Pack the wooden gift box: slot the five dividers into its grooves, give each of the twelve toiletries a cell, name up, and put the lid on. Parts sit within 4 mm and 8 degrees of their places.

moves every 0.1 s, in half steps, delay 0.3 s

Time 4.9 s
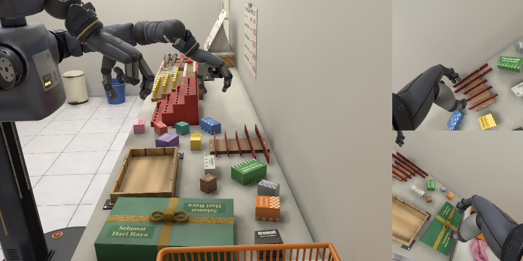C522 R465548437500600500600500498046t515516624i524574625m506578625r490540566l479539560e367495405 L518577530510600500400510502045t515484624i524426625m506422625r490460566l479461560e452537604

Rt500509500i500496500m500494500 L567580503500498489500t500491500i500504500m500505500e503538463
Rt500504500m500496500 L563582502499498492500t500496500m500503500e501542457
Rt500501500m500499500 L556588501499500492500t500499500i500501500e500546453
Rt500506498i499496499m500496498r500500499l500500499 L543590501t500494498i499504499m500505499r500500499l500500499
Rt500502500i499500500m500499500r500500499l501500500 L528586500498500494500t500498500i500501500m500501500r499500500l501500500
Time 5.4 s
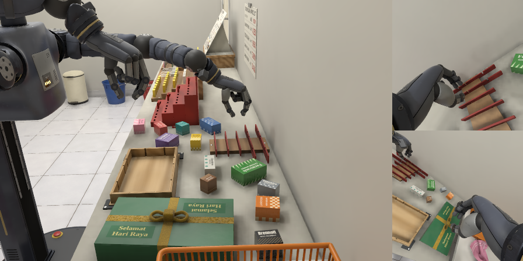C522 R465548437500600500600500497017t515530625i524562626m506563626r490540566l479539560e367495405 L537599531517599500401517501017t515470625i524438626m506437626r490460566l479461560e454549596

Ri500501500r499500500 L513568500t500494499i500503499m500503499r500500499l500500499
Rr500500501 L504548499t500501501i500498500m500498500r500500501l500500501
L500524500
hold
hold
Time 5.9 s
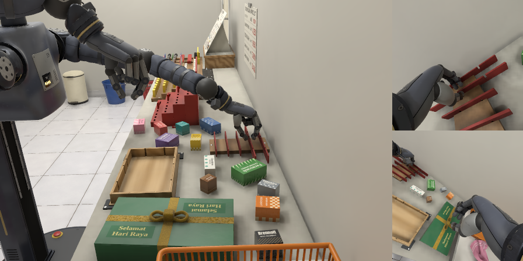C522 R465548437500600500600500498013t515533624i523561625m506561625r490540566l479539560e367495405 L545620531520598500402520501009t515465624i524441625m506441625r490460566l479461559e452561585

L500502500t500503500
Lt500498500i500503500m500504500r500500499
Lt500497500i500504500
L499502498i500504500m500505500
L502502499502500499500t500497500i500504500m500505500
L502502499t500497500i500504500m500505500
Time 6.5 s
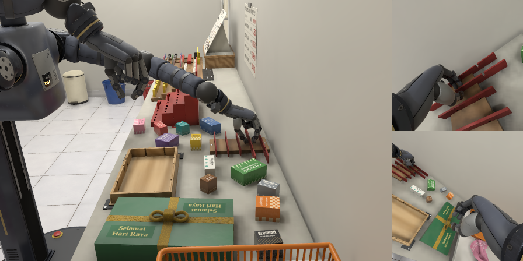C522 R465548437500600500600500498014t515532625i524561625m506561626r490540567l479539560e367495405 L545622531521598499402521501009t515465624i523440625m506441625r490460566l478461560e452563584

Li500505500m500505500
L500494500t500502500i500505500m500499500
L497466497t500498499i500501499m500502498l500500499
L488434492t500495498r500499498l501500498
L464426477499500503500r500500497l501500497e510458526
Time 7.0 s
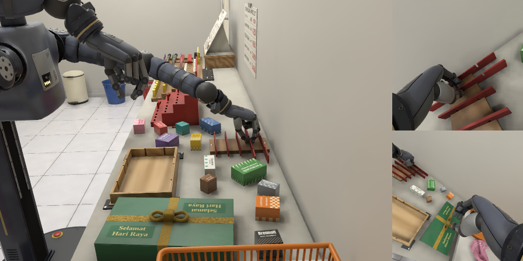C522 R465548437500600500600500498014t515532625i524561625m506561626r490540567l479539560e367495405 L545622531521598500402521501001t515462624i524446626m506446626r490460566l478461560e452563584

L439436461t500495499m500502500r500500497
L420460451501500504500i499502500r500500498l500499498
L413484443500500504500
L410496440500500504500t500497499r500499499
L408500440500500506500e501498485
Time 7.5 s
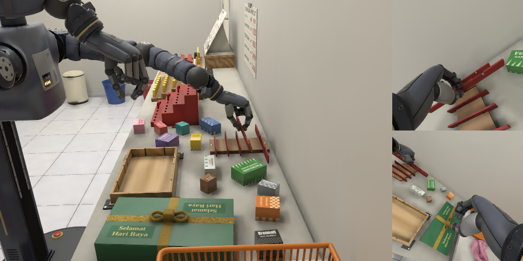C522 R465548437500600500600500498014t515532625i524561625m506561626r490540567l479539560e367495405 L535607525520598500402520501001t515462624i524445625m506446625r490460563l479461557e453555590

L408500440e502496476
L408500440501500504500e501500468
L408500440500500506500e500504464
L408500440500500506500e498504460
L410500440
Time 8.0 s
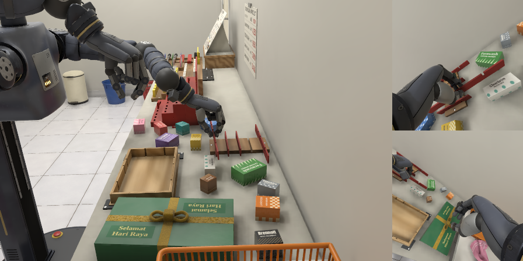C522 R465548437500600500600500498014t515532625i524561625m506561626r490540567l479539560e367495405 L513606511517599500401517501001t515462624i523446626m506446626r490459562l479460556e453555588

L410500440501500504500
L408502440500500506500
L411508443e489510442
L430520453e488512451
L450528467501500502500e488516462
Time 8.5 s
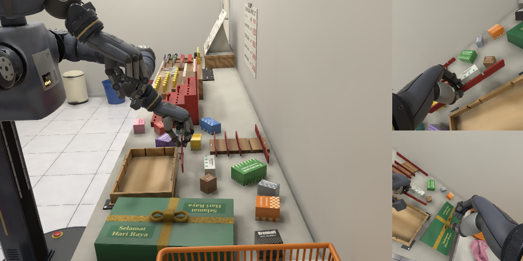C522 R465548437500600500600500498014t515532625i524561625m506561626r490540567l479539560e367495405 L486606493513599500401513501001t515462624i523446626m506447626r490459562l479460556e453557576

L473522484
hold
hold
hold
L503504501497506503500
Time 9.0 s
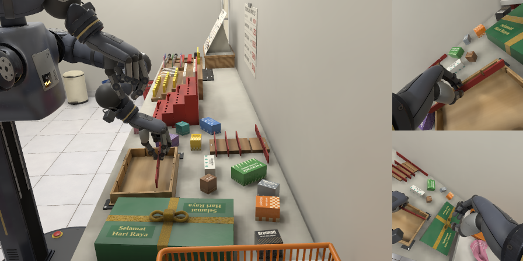C522 R465548437500600500600500498014t515532625i524561625m506561626r490540567l479539560e367495405 L471611484511599500401511501001t515462624i523446626m506447625r490459562l479460556e450560565

L504510500492510503500e500522523
L503512501494508502500e496530518
L501510502e495524508
Le497512503
L500502500
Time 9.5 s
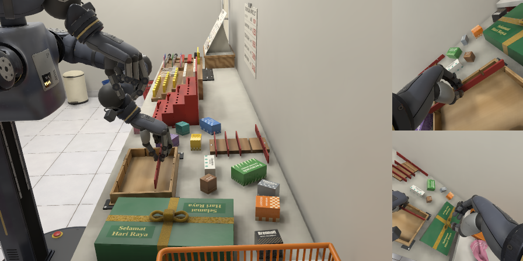C522 R465548437500600500600500498014t515532625i524561625m506561626r490540567l479539560e367495405 L472612484509600497401510505001t515462624i523446626m506447625r490459562l479460556e450562567

hold
hold
L500502500
L500506500499500498500
L498506501
L498504501
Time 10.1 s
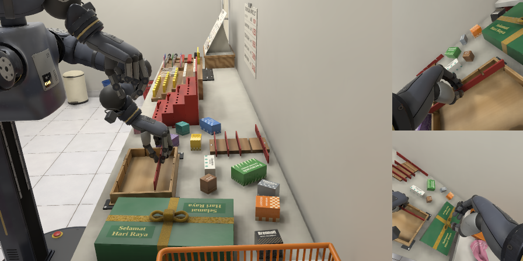C522 R465548437500600500600500498014t515532625i524561625m506561626r490540567l479539560e367495405 L472613484509600497401509506001t515462624i523446626m506447625r490459562l479460556e449565568

L500502500
L502502499
L502502499
L500504500
hold
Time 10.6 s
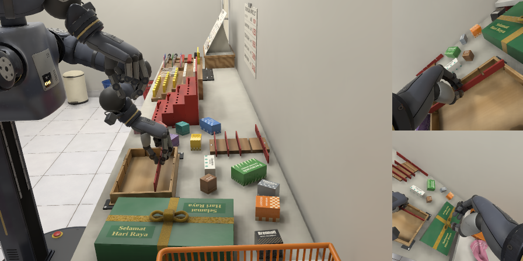C522 R465548437500600500600500498014t515532625i524561625m506561626r490540567l479539560e367495405 L472614484510599496401510506001t515462624i523446626m506447625r490459562l479460556e449566568

hold
hold
L500510500
L498522501e492524501
L498528501e487534500
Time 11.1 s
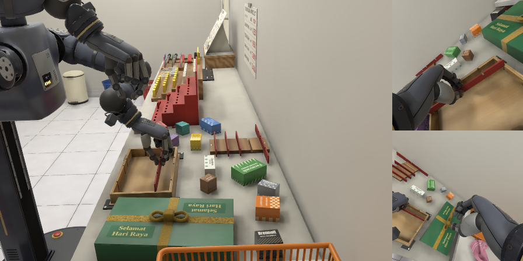C522 R465548437500600500600500498014t515532625i524561625m506561626r490540567l479539560e367495405 L472615484510599496401510506001t515462624i523446626m506447625r490459562l479460556e449567568

L501526502e490528502
L500518500e494516500
L500512500
hold
hold
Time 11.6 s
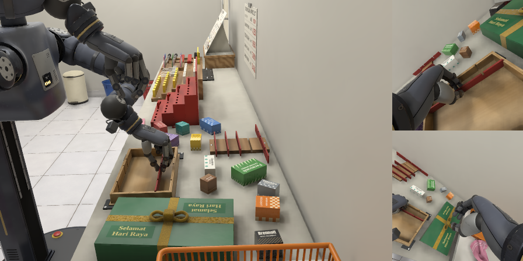C522 R465548437500600500600500498014t515532625i524561625m506561626r490540567l479539560e367495405 L472621484510599496401510506001t515462624i523446626m506447626r490459562l479460556e447572569

hold
Lt500498500i500501500
L500500500t500499500i500501500m500501500
L500498500t500501500i500499500m500499500
L500490500t500502500i500498500m500498500
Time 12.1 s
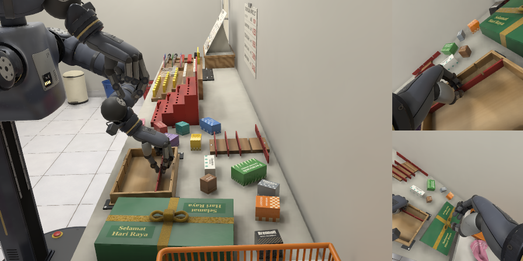C522 R465548437500600500600500498014t515532625i524561625m506561626r490540567l479539560e367495405 L472622484510599496401510506001t515462624i523446626m506447625r490459562l479460556e446573568

L503464503t500503500i500496500m500496500
L512440508499500498500t500504500i500495500m500495500
L538444522500498496500t500502500i500495500m500494500r500500502l500500501
L566464540502498493500t500501500l500500502
L584482550500498494500m500498500l500501503e515476546
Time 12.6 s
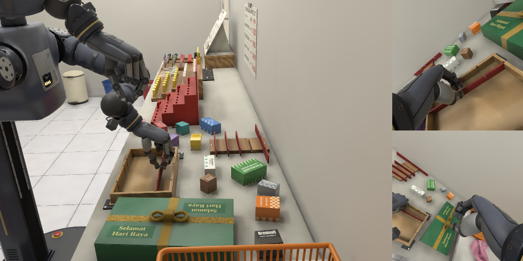C522 R465548437500600500600500498014t515532625i524561625m506561626r490540567l479539560e367495405 L473616484510599496401510506007t515465624i523443626m506444626r490459562l479460556e447572569

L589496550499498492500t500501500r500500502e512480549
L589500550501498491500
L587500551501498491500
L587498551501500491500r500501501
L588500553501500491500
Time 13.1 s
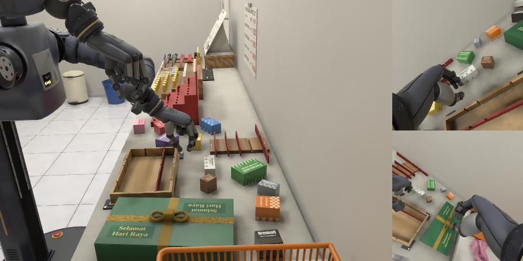C522 R465548437500600500600500498014t515532625i524561625m506561626r490540567l479539560e367495405 L492610495516599497401517504013t515467624i523439626m506439626r490459565l478461559e451565578

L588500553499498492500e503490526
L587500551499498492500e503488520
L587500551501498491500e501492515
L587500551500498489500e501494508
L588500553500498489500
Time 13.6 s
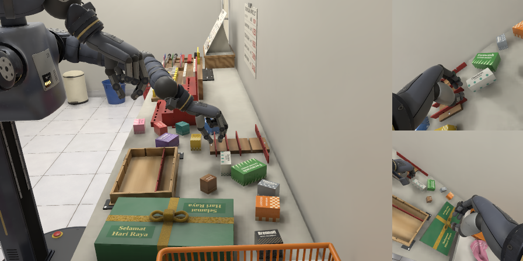C522 R465548437500600500600500498014t515532625i524561625m506561626r490540567l479539560e367495405 L514610508523597498403523503014t515468624i523439626m506439626r490460566l478461559e452563586

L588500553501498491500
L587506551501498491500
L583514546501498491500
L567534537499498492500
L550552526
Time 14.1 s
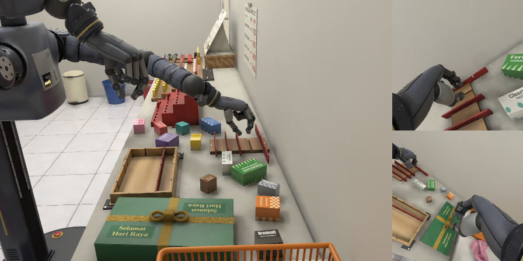C522 R465548437500600500600500498014t515532625i524561625m506561626r490540567l479539560e367495405 L541610523531595499405531502014t515468624i523439626m506439626r490460566l478461559e452562588

L526554514500500496500
L507544502
L497524499
hold
L500506500
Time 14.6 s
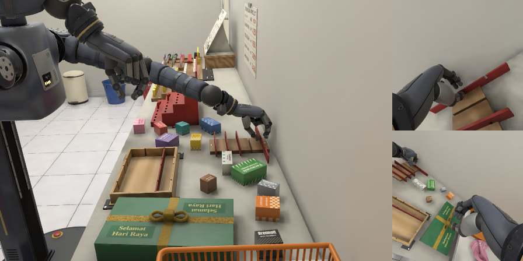C522 R465548437500600500600500498014t515532625i524561625m506561626r490540567l479539560e367495405 L555619531535594500406535501014t515468624i523439626m506439626r490460566l478461559e451565578

hold
Lt499503501
Lt499499501i500505500m500505500
L500508500t500497501i500506500
L500510500t500496500i500506499m500506499
Lt500496500i500507500m500506500
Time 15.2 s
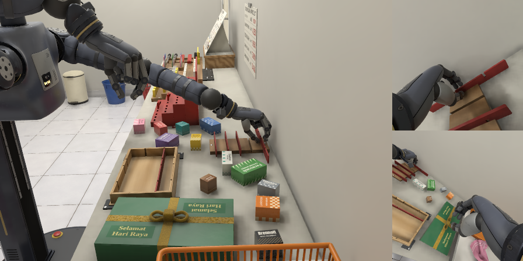C522 R465548437500600500600500498014t515532625i524561625m506561626r490540567l479539560e367495405 L555621531536593500407536501012t515466624i523439626m506439626r490460566l478461559e450567576

Lt500501500i500503500m500503500
Lt500498499i499502499m500501499r500500499
L502502499i499502498r500499498l501500498
L497472497i500500498r500500497e509480518
L487440494501500502500t501497499r500500497l500500498
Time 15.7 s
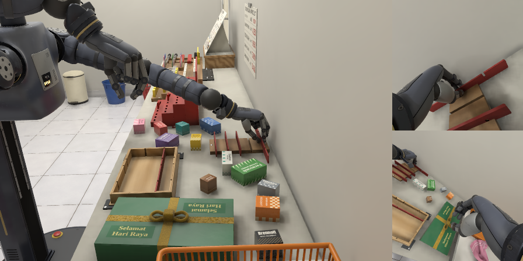C522 R464548437500600500600500498014t515532625i524561625m506561626r490540567l479539560e367495405 L555622531536593500407536501001t515462624i524445627m506445626r490460566l478461559e450567576

L461426482500500504500
L435434468t501495499m500502499r499499499l500499499
L417458460500500506500
L407482455501500508500e501492527
L404496452500500511500i499503500l500500499
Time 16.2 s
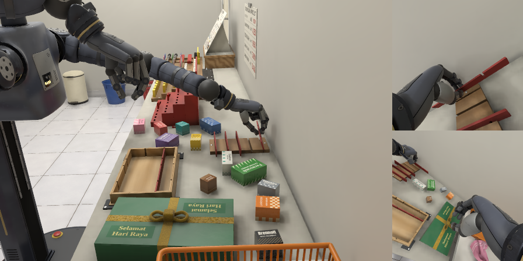C522 R465548437500600500600500498014t515532625i524561625m506561626r490540567l479539560e367495405 L551612529535594500406535501002t515462624i524446625m506445625r490460562l479461557e452562583

L403498451499500509500
L402500453501500508500
L402502453501500508500e500506487
L401502451500500511500e500502483
L403500451500500511500e500504472
